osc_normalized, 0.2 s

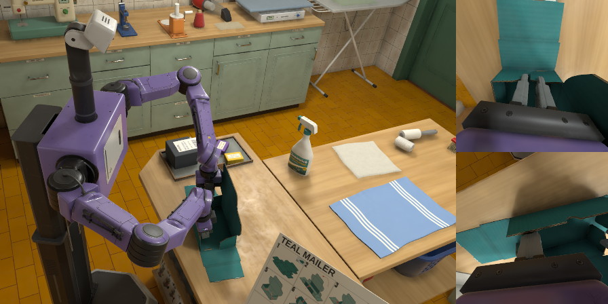R 450 -49 899, 13 18 -97, -33 93 13, 0. L 440 126 915, 5 1 -100, 98 20 5, 19. Base. Camera 495 -1104 2111, 0 79 -62, 99 7 9

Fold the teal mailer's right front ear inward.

[0.127, -0.108, 0.120, -0.077, 0.077, 0.001, 0.89, 0.000, 0.000, 0.000, 0.000, 0.000, 0.000, 0.53, 0.000, 0.000, 0.000]
